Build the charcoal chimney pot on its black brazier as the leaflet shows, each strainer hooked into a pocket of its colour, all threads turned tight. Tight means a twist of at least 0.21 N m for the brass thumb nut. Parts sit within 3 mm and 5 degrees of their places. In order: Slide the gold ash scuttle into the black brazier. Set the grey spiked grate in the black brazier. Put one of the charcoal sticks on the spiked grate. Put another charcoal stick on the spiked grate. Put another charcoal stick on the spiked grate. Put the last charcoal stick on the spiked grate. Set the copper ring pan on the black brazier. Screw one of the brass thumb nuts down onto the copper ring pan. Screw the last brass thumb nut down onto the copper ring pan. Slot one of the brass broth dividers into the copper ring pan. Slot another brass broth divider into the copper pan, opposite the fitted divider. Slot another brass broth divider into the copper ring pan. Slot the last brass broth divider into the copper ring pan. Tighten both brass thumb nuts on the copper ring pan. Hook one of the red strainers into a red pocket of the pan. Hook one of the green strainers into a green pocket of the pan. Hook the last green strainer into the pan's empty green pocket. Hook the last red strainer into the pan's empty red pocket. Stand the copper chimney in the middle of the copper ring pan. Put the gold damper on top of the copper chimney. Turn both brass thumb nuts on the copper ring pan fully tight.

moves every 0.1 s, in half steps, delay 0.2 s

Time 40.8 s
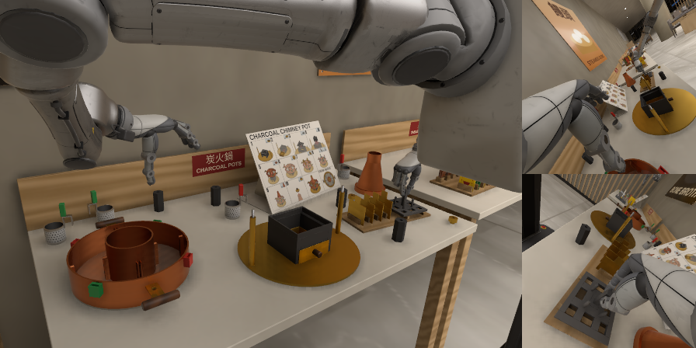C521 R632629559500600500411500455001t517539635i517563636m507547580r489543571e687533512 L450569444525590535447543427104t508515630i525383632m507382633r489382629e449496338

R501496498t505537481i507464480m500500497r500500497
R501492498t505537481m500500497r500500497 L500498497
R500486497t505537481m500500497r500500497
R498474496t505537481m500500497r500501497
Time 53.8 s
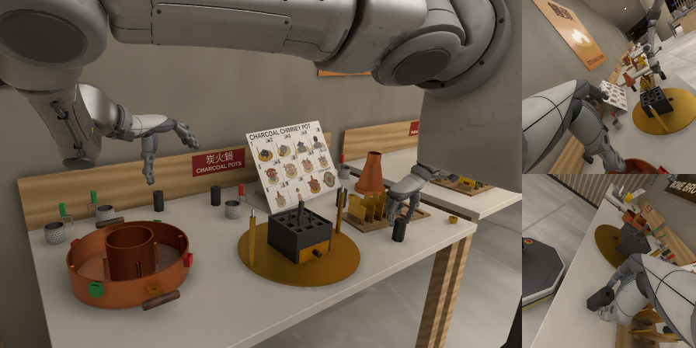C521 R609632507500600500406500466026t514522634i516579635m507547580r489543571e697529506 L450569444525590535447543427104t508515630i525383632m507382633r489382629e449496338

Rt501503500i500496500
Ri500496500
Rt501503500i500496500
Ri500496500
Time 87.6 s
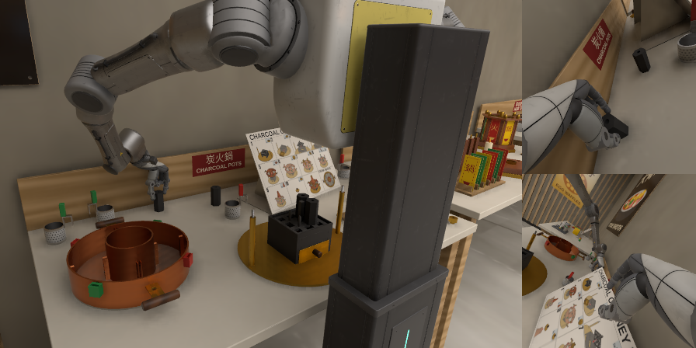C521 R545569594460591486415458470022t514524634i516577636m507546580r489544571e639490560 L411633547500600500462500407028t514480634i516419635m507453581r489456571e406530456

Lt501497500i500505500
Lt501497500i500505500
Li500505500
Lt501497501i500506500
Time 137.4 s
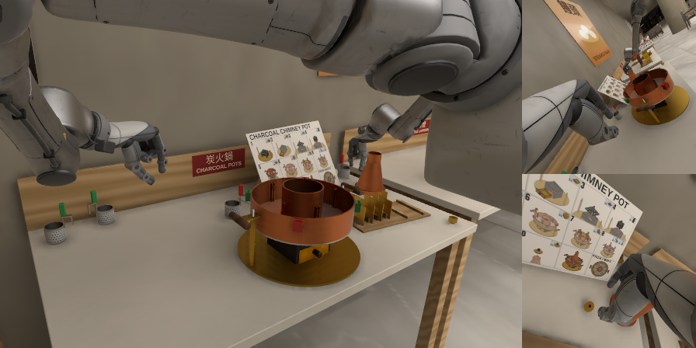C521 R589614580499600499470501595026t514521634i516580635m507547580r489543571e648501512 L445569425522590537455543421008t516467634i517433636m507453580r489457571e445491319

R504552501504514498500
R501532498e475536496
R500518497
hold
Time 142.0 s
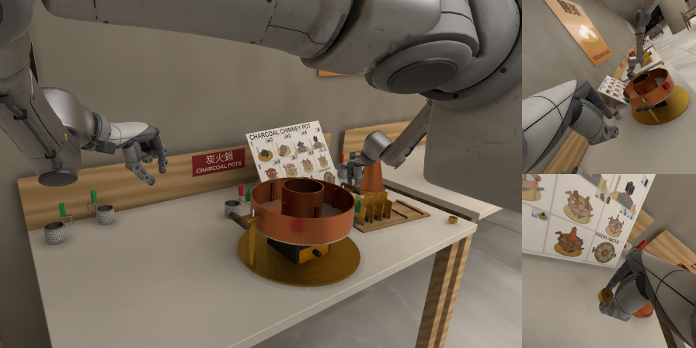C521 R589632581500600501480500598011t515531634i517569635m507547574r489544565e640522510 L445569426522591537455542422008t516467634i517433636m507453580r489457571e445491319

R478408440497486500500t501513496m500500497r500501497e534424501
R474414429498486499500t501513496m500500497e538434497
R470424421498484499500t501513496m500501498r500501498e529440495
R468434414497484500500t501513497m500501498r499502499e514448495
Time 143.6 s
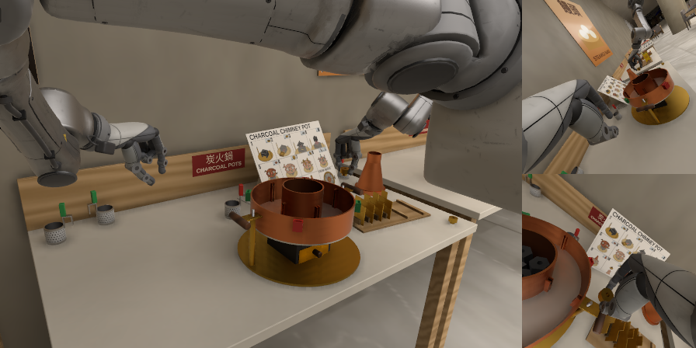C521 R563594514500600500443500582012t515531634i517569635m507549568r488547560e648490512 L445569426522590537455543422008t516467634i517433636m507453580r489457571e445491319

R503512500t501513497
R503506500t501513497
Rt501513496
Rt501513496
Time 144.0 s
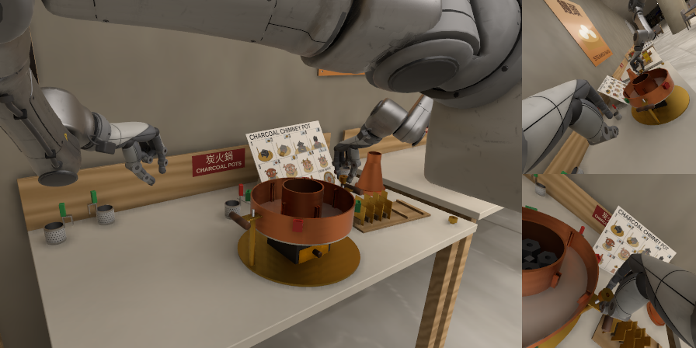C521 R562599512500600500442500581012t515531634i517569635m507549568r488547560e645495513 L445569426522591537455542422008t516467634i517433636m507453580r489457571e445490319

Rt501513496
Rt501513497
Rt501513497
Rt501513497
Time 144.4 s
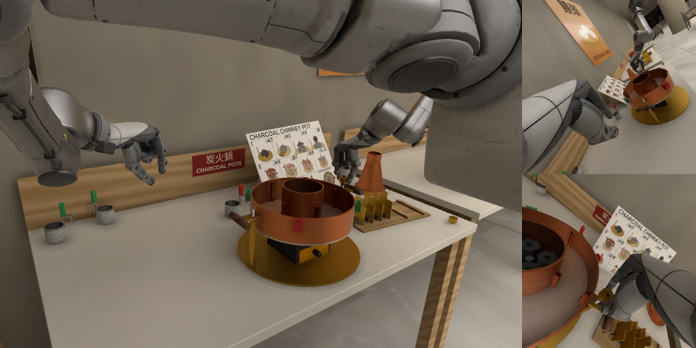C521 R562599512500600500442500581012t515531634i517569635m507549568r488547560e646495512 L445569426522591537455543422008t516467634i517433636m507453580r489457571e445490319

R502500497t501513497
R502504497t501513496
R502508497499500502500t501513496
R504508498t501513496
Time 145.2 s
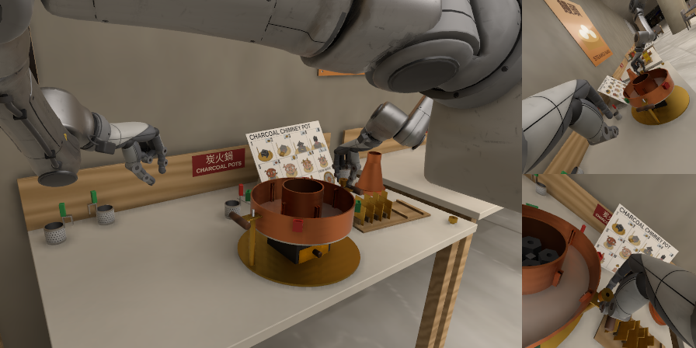C521 R563601512499600499442500582012t515531634i517569635m507549568r488547560e646497513 L445569426522591537455542422008t516467634i517433636m507453580r489457571e445490319

R501508498t501513496
R501510498t501513496
R504508498t501513497
Rt501513497
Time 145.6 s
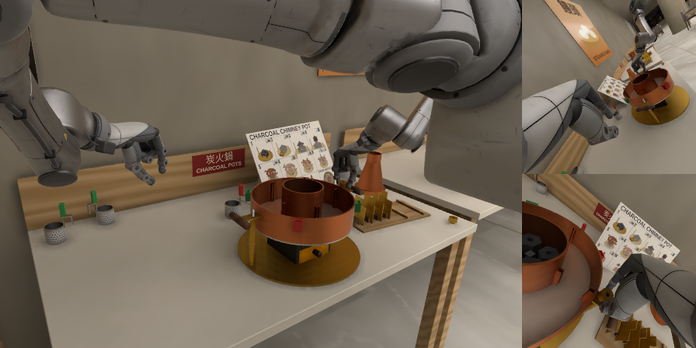C521 R562603512499600499442500581012t515531634i517569635m507549568r488547560e645499513 L445569426522591537455542422008t516467634i517433636m507453580r489457571e445490319

Rt501513497
Rt501513497
Rt501513497
R500502490t500507499i501493499
R498502476501500498500t500500499i500499500
R511504476t500499500i500500499
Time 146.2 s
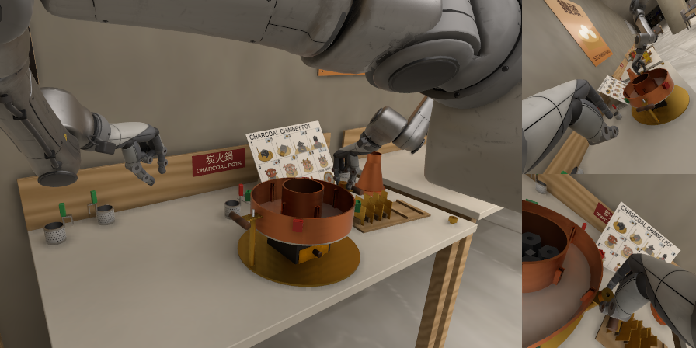C521 R562604512499600500442500581012t515531634i517569635m507549568r488547560e645500513 L445569426522591537455543422008t516467634i517433636m507453580r489457571e445490319

R535504494498500499500i501497499e520494498
R534502521
R507500543
R471498533i501492499
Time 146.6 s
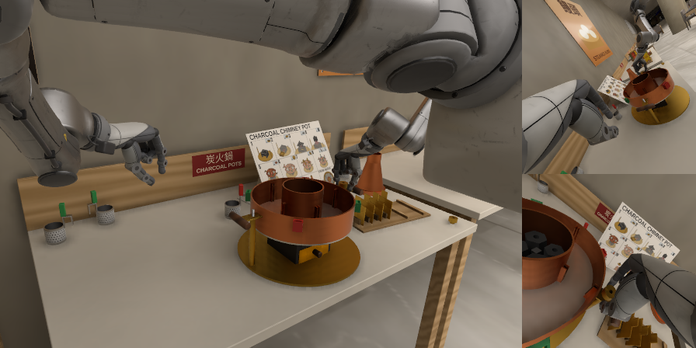C521 R563604509499600500442499581016t516532633i516578636m507549568r488547560e646500512 L444569426522591537455542421008t516467634i517433636m507453580r489457571e445490319

R448498498i500499500m500499503r500499503
R460500464m500499505r500498505e452512506
R495500445t502510499i500502500e480512502
R532498462t502511499e516506499
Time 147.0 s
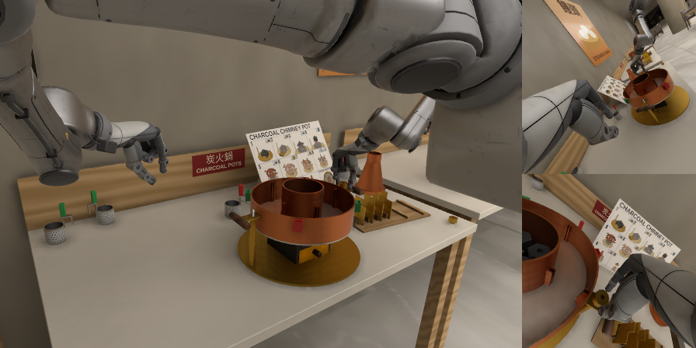C521 R561605515500600499442501582022t514521635i517569635m507549568r488546561e644499513 L445569426521591537455542422008t516467634i517433636m507453580r489457571e445491319

R557498499t501504499m500500502r501499502e545496497
R546500536t500501500i499497500m500499503e539490495
R514502554t500498500e508490499
R473500538i500490498r500500501e468494505
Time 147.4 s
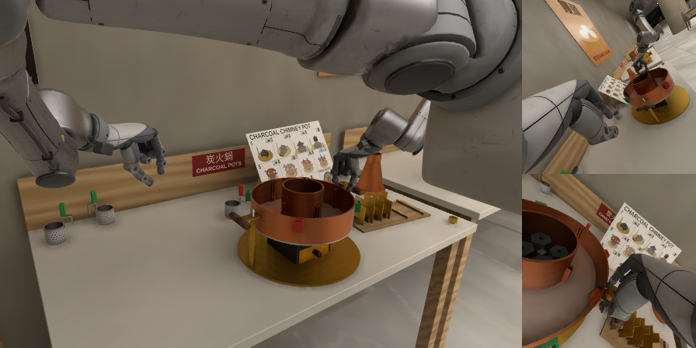C521 R563604508500600500442500581016t515532634i518580637m507548573r489544565e645500513 L444570426522590537455543421008t516467634i517433636m507453580r489457571e445491319

R446498498i500498499m499500502r500500502
R458498462i500501500m499500502r500500503
R493496441t502510499m499500502
R534496460t502511499
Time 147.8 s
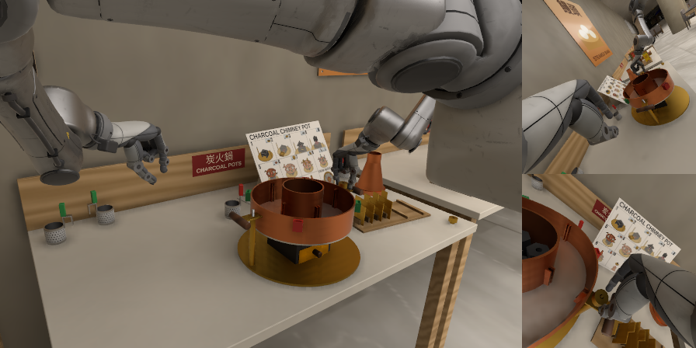C521 R562605515500600499442501582021t514521635i517569635m507547576r489544567e643499513 L445569426521591537455542422008t516467634i517433636m507453580r489457571e445490320

R558498500t501504500m500500502e544492496
R546502536t500500501
R511504554t500498500i499489498
R471500538i500490498
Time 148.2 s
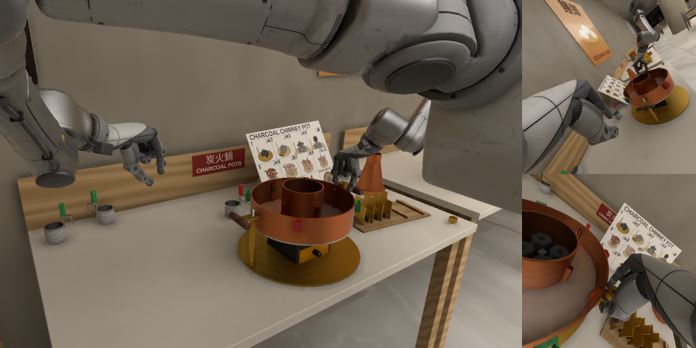C521 R563604508500600500442500581017t515531634i517581637m506547578r489544570e645500513 L444569425522590537455543422008t516467634i517433636m507453580r489457571e445490319

R446498498i500497500r500500501e443504509
R461498462i500501500m500500501e452508506
R494496442t502510499e483512502
R534496460t502511499e518506499
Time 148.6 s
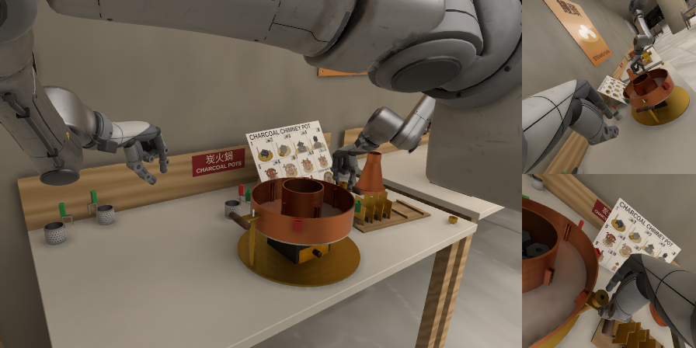C521 R561605515500600499442501582022t514520635i516570635m507547579r489544570e643499513 L445569426521591537455542422008t516467634i517433636m507453580r489457571e445491320

R557498501t501504499
R546500536t500501500
R511502554t500498500i499490499
R471500538i500490499
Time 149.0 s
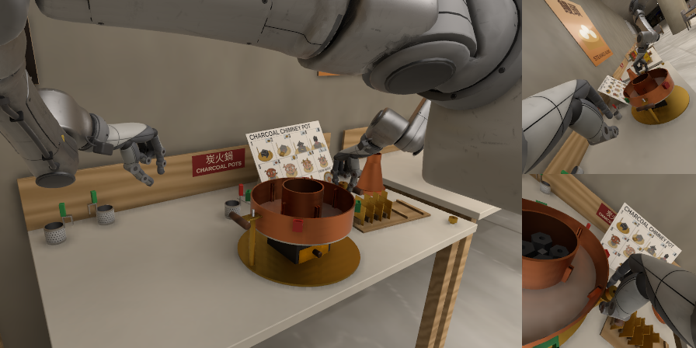C521 R562605507500600500442500581016t515531634i517578636m507547580r489544570e645500513 L444569426522590537455543422008t516467634i517433636m507453580r489457571e445490319

R447498497i500497500r500500501e443502509
R460498461i499500500
R494496442t502510499i500502500
R534498460t502511499
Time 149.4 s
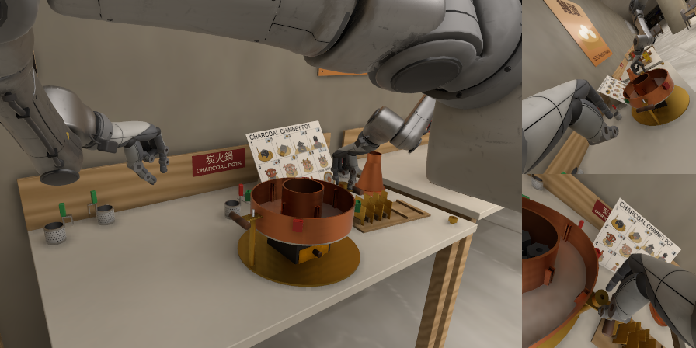C521 R563605516500600499442501582019t514524635i516571635m507547580r489544570e643499513 L445569426521591537455542422008t516467634i517433636m507453580r489457571e445491320

R558498500t501504500e545494497
R545500537t500500501
R513504555t500498500i499489498
R472502536i500490499
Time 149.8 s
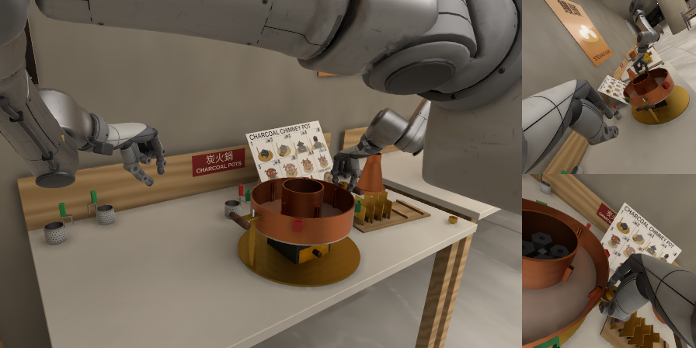C521 R563605508500600500442500581017t515531634i517581637m507547580r489544571e645500513 L444569425522590537455543422008t516467634i517433636m507453580r489457571e445491319

R447498497i500497500e443502509
R460496464i500500501
R493496444t502509499i500502500
R534498460t502511499
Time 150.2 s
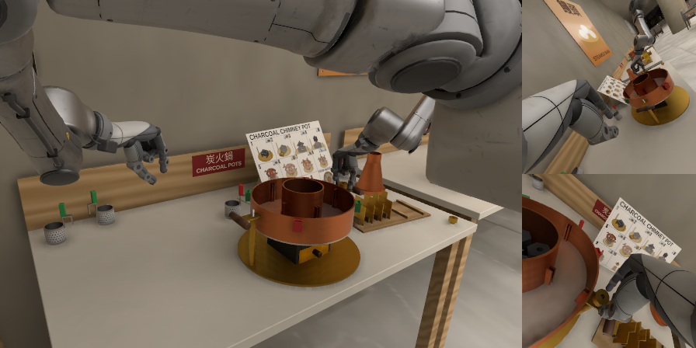C521 R562606515500600499442501582022t514521635i517570635m507547580r489544571e643499513 L445569426521591536455542422008t516467634i517433636m507453580r489457571e445491320

R558498500t501504500e545492494
R546500536t500501500
R511502554t500499500i499489498
R484500546i500490498
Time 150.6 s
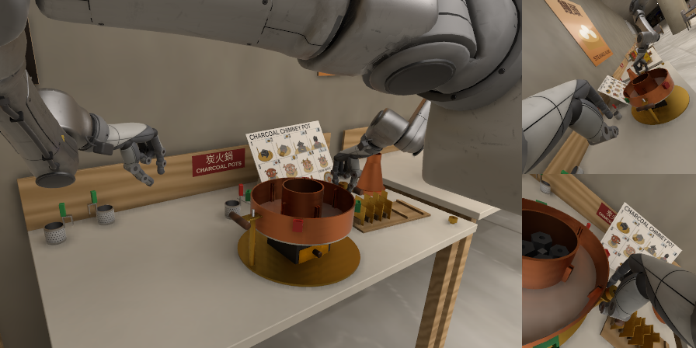C521 R562605507500600500442500581016t515530634i517578636m507547580r489544571e645500513 L444569426522590537455543422008t516467634i517433636m507453580r489457571e445491319

R483498525t500499500i500497500
Ri500500501
Ri500502501
hold
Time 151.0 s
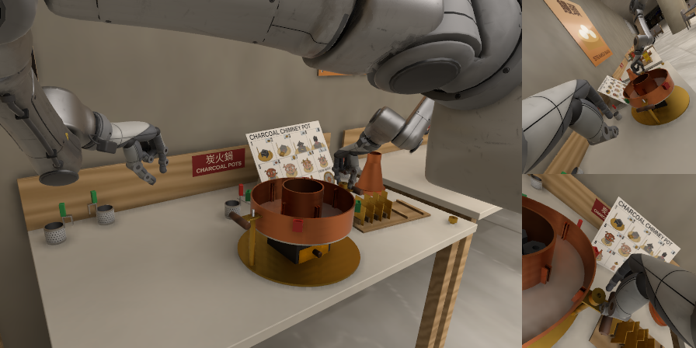C521 R564605517500600499442501582013t515529634i517570635m507547580r489544571e646498513 L445569426522591537455542422008t516467634i517433636m507453580r489457571e445491319

R489498489
R464498472t500502500e454506507
R464498452e452508506
R493498441t502511499e480512502
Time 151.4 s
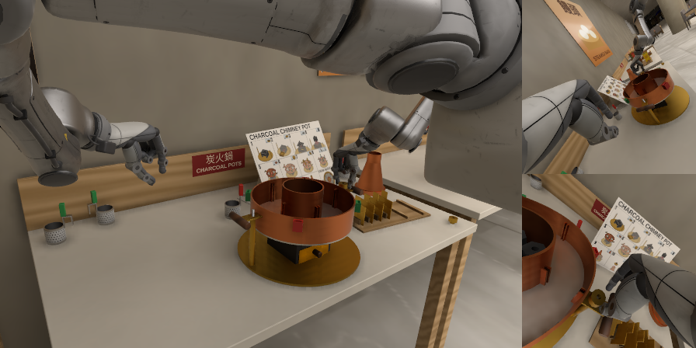C521 R563605517500600500442500582015t515528634i517572636m507547580r489544571e645499513 L445569426522591537455542422008t516467634i517433636m507453580r489457571e445491319

R532500462t502512499
R557500501t501504499
R546502536t500499500i499498499
R514504554i499491498e504486501
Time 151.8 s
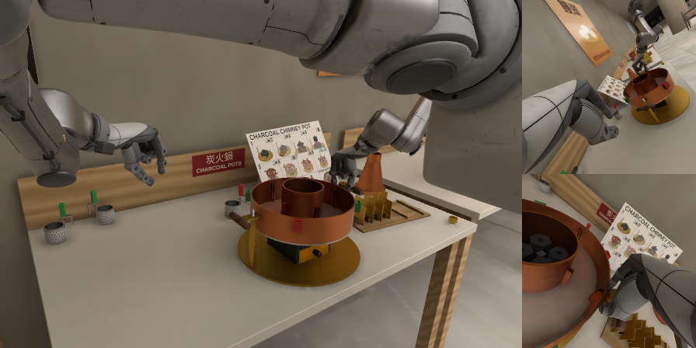C521 R561605508500600500442500581014t515531634i517574636m507547580r489544571e642500513 L444570426522590537455543422008t516467634i517433636m507453580r489457571e445491319

R472500536i500491498
R444498497i500498500
R458496462
R494496442t502510499e483512502
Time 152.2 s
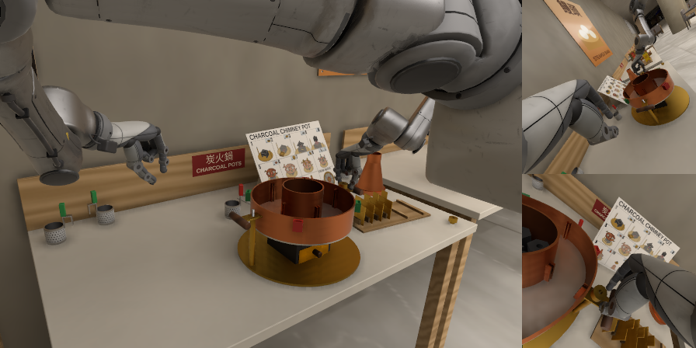C521 R564606516500600499442501581014t515529634i516572635m507547580r489544571e644498513 L445569426521591537455542422008t516467634i517433636m507453580r489457571e445491319

R534498460t502511498
R557498501t501504499
R546500536t500500499
R513504555t500498500i499490498e504486501
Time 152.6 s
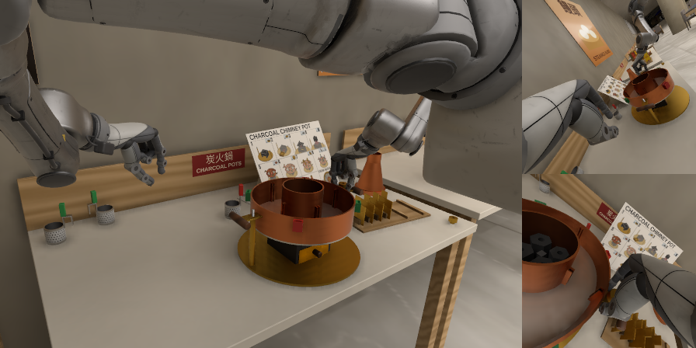C521 R561605507500600500442500581015t515530634i516574636m507547580r489544571e642500513 L444569426522590537455543422008t516467634i517433636m507453580r489457571e445491319

R472500536i500491498
R446498498t500499501i500498500
R458498462
R494496442t502510499i500501500e483512502
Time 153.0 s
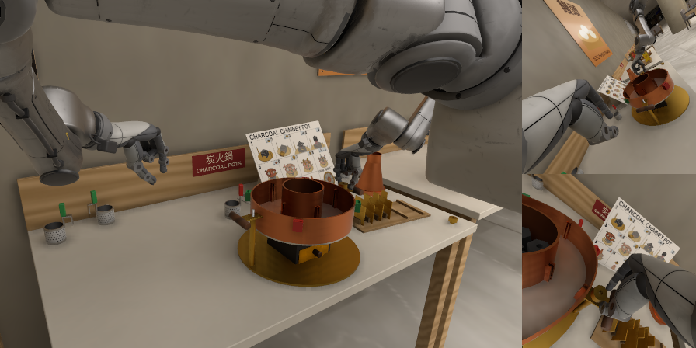C521 R564606516500600499442501581015t515528634i516571635m507547580r489544571e644498513 L445569426521591537455542422008t516467634i517433636m507453580r489457571e445491319

R534498460t502512499e520504498
R558498500t501504499e552502495
R546502536t500501500e552504492
R513504555t500498500i499490499e520508498
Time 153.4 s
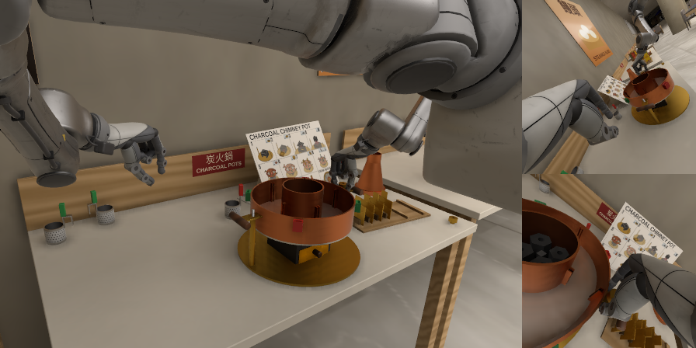C521 R561605508500600500442500581015t515530634i517574636m507547580r489544571e642500513 L444569426522590537455543422008t516467634i517433636m507453580r489457571e445491319

R472500539i500490499m500500501
R446498498i500498500
R460496461
R493498441t502510499e483512502
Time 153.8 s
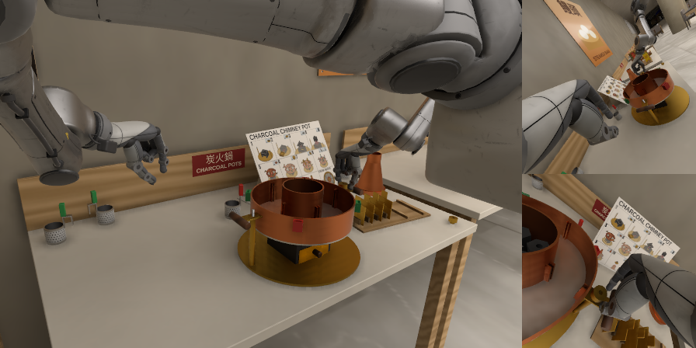C521 R564606516500600499442501582014t515529634i516572635m507547580r489544571e647501512 L445569426521591537455542422008t516467634i517433636m507453580r489457571e445491319

R532500462t502511499i500501500
R556498500t501504500
R546498536t500501500
R513502555t500498500i499490498
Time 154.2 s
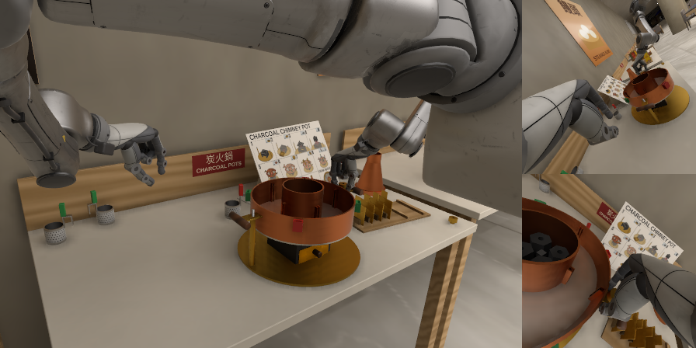C521 R561606508500600500442500581015t515530634i517574636m507547581r489544571e644503513 L444570426522590537455543421008t516467634i517433636m507453580r489457571e445491319

R472500536i500491499e465496506
R447498497i500497500e437502509
R460498461i500500501
R493496441t502509499i500501500
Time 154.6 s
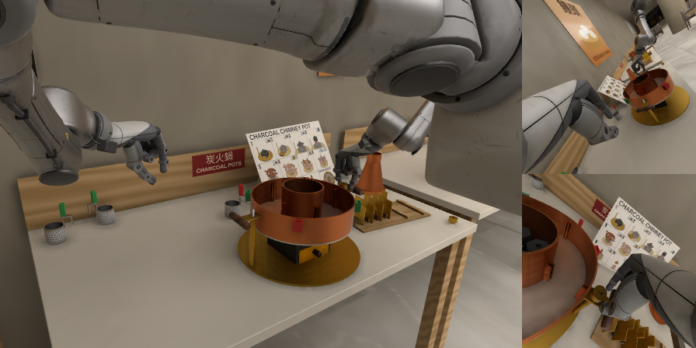C521 R565606516500600499442500582013t515530634i516572635m507547580r489544571e647501512 L445569426521591537455542422008t516467634i517433636m507453580r489457571e445491319

R532496462t502511499
R558500500t501504500
R546502536t500501500e531488496
R511502554t500498500i499490498
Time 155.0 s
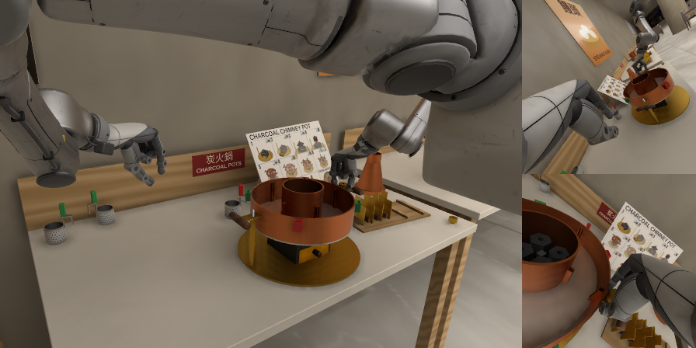C521 R561605508500600500442500581015t515529634i517574636m507547581r489544571e644503513 L444570426522590537455543422008t516467634i517433636m507453580r489457571e445491319

R469500537i500490499
R446500498i500498500
R461498472
R498498473t502511499
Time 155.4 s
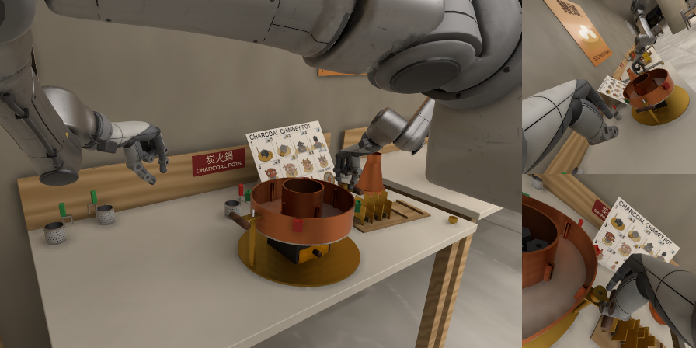C521 R564606516500600499442501582015t515528634i516572635m507547580r489544571e646501512 L445569426521591537455542422008t516467634i517433636m507453580r489457571e445491319

R524498488t502513499i500501500e514500498
R522498494t502510499e508496499
Rt501507499
Rt501505499
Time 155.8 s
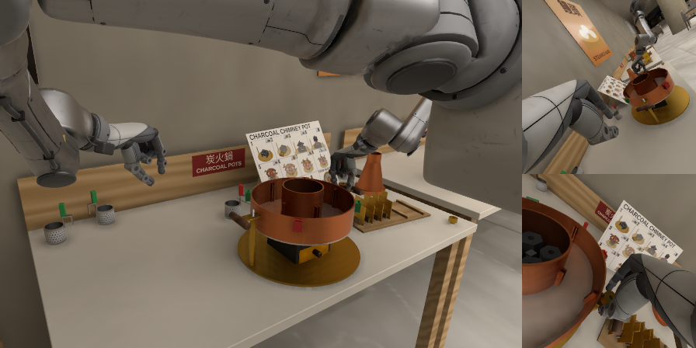C521 R561606512500600499442501582016t515527635i517571635m507547581r489544571e644502513 L444569426522590537455543422008t516467634i517433636m507453580r489457571e445491319

hold
Rt501503499
hold
R502498494t500502499i499500500
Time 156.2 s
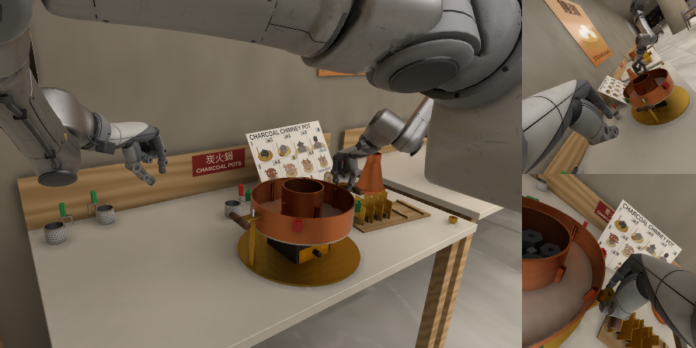C521 R562606511500600499442500582012t515531634i517572636m507547581r489544571e645502513 L445569426522591537455543422008t516467634i517433636m507453580r489457571e445490319

R502496481503500500500
R514494483
R536496500500500500500t500498500i500497499
R534498524t500497501i501493499
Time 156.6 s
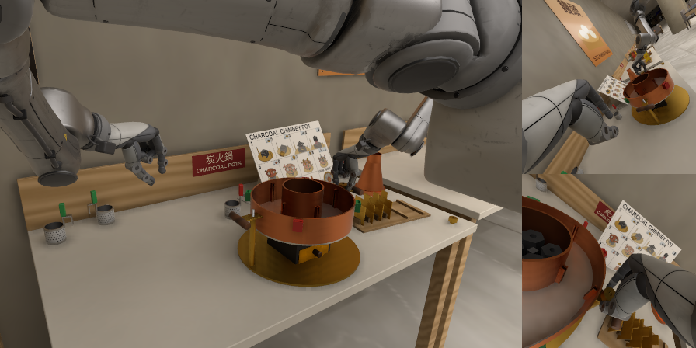C521 R562606511500600500442500582012t516532634i516573636m507547581r489544571e644502513 L445569426522591537455543422008t516467634i517433636m507453580r489457571e445490319

R506500545i501490498e499490502
R469500534t500498501e462492506
R446498498i500499500
R461498462i500502501
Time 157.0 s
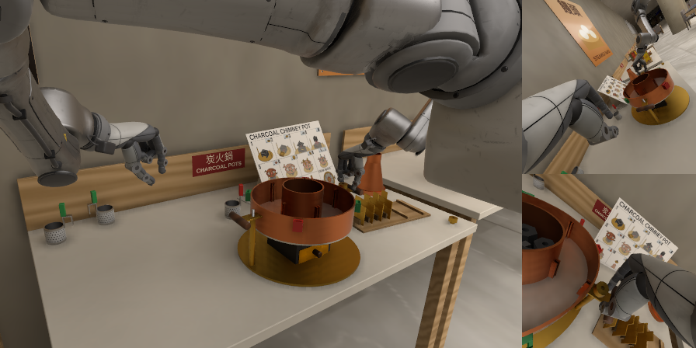C521 R566605514500600500442500582013t515530634i516572635m507547580r489544571e648501512 L445569426521591537455543422008t516467634i517433636m507453580r489457571e445490319

R494498442t502511499
R534500460t502512498i500501500
R558500500t501505499e542494495
R546500536t500500499
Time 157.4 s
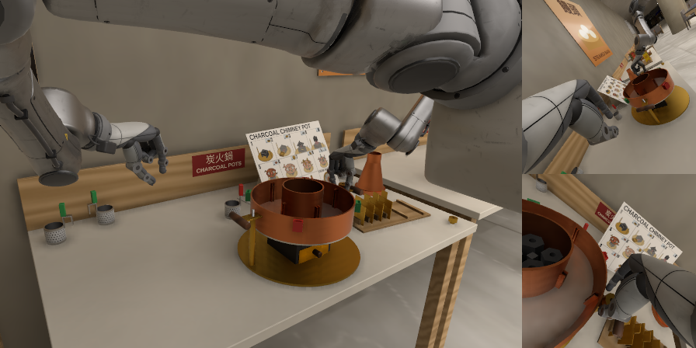C521 R560605510500600500442500582017t515527635i517572636m507547580r489544571e642502513 L445569426522591537455542422008t516467634i517433636m507453580r489457571e445491320

R509502553i499490498
R470500535t500498501i500492499
R447498497t500499501i500498500
R460498461e452508506
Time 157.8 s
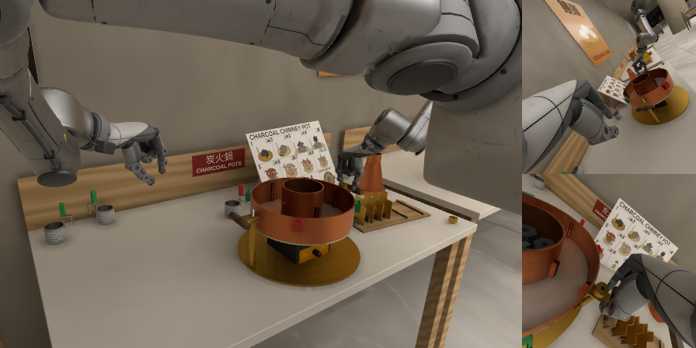C521 R566605514500600500442500582013t515530634i516573635m507547580r489544571e648500512 L445569426521591537455542422008t516467634i517433636m507453580r489457571e445491319

R494498442t502510499i500501500e478510503
R532500462t502512498
R557500501t501504499
R546500536t500500499
